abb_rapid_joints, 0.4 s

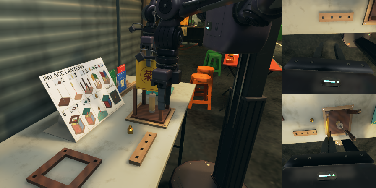R joints 123 0 -117 95 -59 30 33, 437 53 1094, 1 0 -100, -47 -88 0, 2. L joints 123 65 -133 111 -74 8 -83, 431 345 1031, 0 0 -100, -56 -83 0, 34. Torso joints 826. Base. Camera 577 909 1295, -11 -92 -37, -99 12 2
T_ROB_R: MoveAbsJ [123.2,-0.1,-117.5,95.2,-59.5,30.1,33.4], vmax, fine, tool0;
T_ROB_R: g_MoveTo 2.2;
T_ROB_L: MoveAbsJ [123.4,65.5,-133.1,110.7,-74.0,7.8,-82.9], vmax, fine, tool0;
T_ROB_L: g_MoveTo 34.3;
Set_torso [825.7];
Set_base [0.0,0.0,0.0];

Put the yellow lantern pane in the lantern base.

T_ROB_R: MoveAbsJ [117.6,-1.6,-120.2,94.3,-57.1,24.8,33.6], vmax, fine, tool0;
T_ROB_R: g_MoveTo 0.1;
T_ROB_L: MoveAbsJ [123.4,65.4,-133.1,110.7,-73.9,7.8,-82.9], vmax, fine, tool0;
Set_base [-0.1,0.1,0.0];
